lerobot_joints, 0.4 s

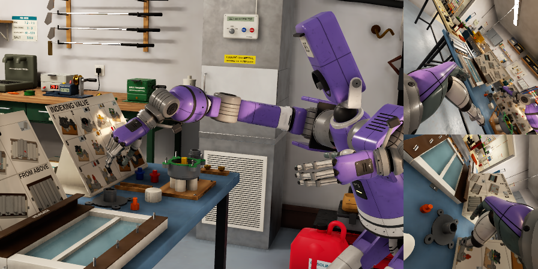R joints 133 23 -92 54 70 -56 -2, 777 -172 998, 29 -36 -89, 85 52 7, 34, tips 15 13 124, 15 81 126, 6 44 75, -10 40 66. L joints -6 61 65 133 107 -47 74, 421 284 1081, 33 -93 -18, -92 -36 17, 96, tips 15 12 123, 21 -106 124, 4 -106 125, -13 -107 122. Torso joints 317. Base. Camera 1173 1318 1373, -40 -90 -18, -92 40 3
{"right_j1.pos": 133.3, "right_j2.pos": 23.5, "right_j3.pos": -91.6, "right_j4.pos": 54.4, "right_j5.pos": 69.6, "right_j6.pos": -55.5, "right_j7.pos": -1.7, "right_grip.pos": 36, "right_thumb_x.pos": 15.2, "right_thumb_y.pos": 12.9, "right_thumb_z.pos": 124.3, "right_index_x.pos": 14.9, "right_index_y.pos": 80.9, "right_index_z.pos": 125.7, "right_middle_x.pos": 5.9, "right_middle_y.pos": 43.8, "right_middle_z.pos": 74.6, "right_ring_x.pos": -9.9, "right_ring_y.pos": 40.1, "right_ring_z.pos": 65.9, "left_j1.pos": -6.3, "left_j2.pos": 60.8, "left_j3.pos": 65.3, "left_j4.pos": 132.9, "left_j5.pos": 106.8, "left_j6.pos": -46.6, "left_j7.pos": 74.3, "left_grip.pos": 100, "left_thumb_x.pos": 15.0, "left_thumb_y.pos": 12.0, "left_thumb_z.pos": 123.1, "left_index_x.pos": 21.1, "left_index_y.pos": -105.6, "left_index_z.pos": 124.2, "left_middle_x.pos": 4.0, "left_middle_y.pos": -106.2, "left_middle_z.pos": 125.3, "left_ring_x.pos": -12.6, "left_ring_y.pos": -106.9, "left_ring_z.pos": 121.5, "t1.pos": 317.3, "forward.pos": 0.0, "left.pos": 0.0, "turn_left.pos": 0.0}

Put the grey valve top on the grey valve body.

{"right_j1.pos": 126.9, "right_j2.pos": 22.5, "right_j3.pos": -88.8, "right_j4.pos": 48.9, "right_j5.pos": 75.4, "right_j6.pos": -47.3, "right_j7.pos": -25.7, "right_grip.pos": 36, "right_thumb_x.pos": 15.2, "right_thumb_y.pos": 13.3, "right_thumb_z.pos": 124.5, "right_index_x.pos": 15.5, "right_index_y.pos": 80.7, "right_index_z.pos": 125.3, "right_middle_x.pos": 5.9, "right_middle_y.pos": 43.8, "right_middle_z.pos": 74.7, "right_ring_x.pos": -10.1, "right_ring_y.pos": 40.1, "right_ring_z.pos": 66.5, "left_j1.pos": -6.2, "left_j2.pos": 60.7, "left_j3.pos": 65.3, "left_j4.pos": 132.8, "left_j5.pos": 106.9, "left_j6.pos": -46.7, "left_j7.pos": 74.2, "left_grip.pos": 100, "left_thumb_x.pos": 15.0, "left_thumb_y.pos": 12.0, "left_thumb_z.pos": 123.1, "left_index_x.pos": 21.1, "left_index_y.pos": -105.6, "left_index_z.pos": 124.2, "left_middle_x.pos": 4.0, "left_middle_y.pos": -106.2, "left_middle_z.pos": 125.3, "left_ring_x.pos": -12.6, "left_ring_y.pos": -106.9, "left_ring_z.pos": 121.5, "t1.pos": 317.2, "forward.pos": 0.0, "left.pos": 0.0, "turn_left.pos": 0.0}
